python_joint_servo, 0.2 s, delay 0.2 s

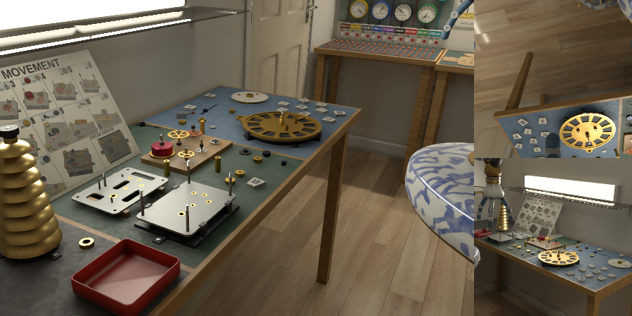R joints 13 -10 -13 117 -2 74 -112, 322 -142 1106, 0 0 -100, 5 100 0, 142, tips 0 -80 147, 69 40 147, -69 40 147. Torso joints 516. Base. Camera -462 799 1269, 84 -34 -41, -37 -93 2
arm.servo_j([0.228, -0.181, -0.234, 2.034, -0.043, 1.283, -1.963])
arm.gripper.move(0.142)
arm.move_thumb(0.000, -0.080, 0.147)
arm.move_index(0.069, 0.040, 0.147)
arm.move_middle(-0.069, 0.040, 0.147)
torso.move(0.516)
base.move(0.000, 0.000, 0.000)

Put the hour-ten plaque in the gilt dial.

arm.servo_j([0.281, -0.142, -0.199, 1.986, -0.030, 1.295, -1.458])
arm.gripper.move(0.110)
arm.move_thumb(0.000, -0.065, 0.147)
arm.move_index(0.052, 0.030, 0.147)
arm.move_middle(-0.052, 0.030, 0.147)
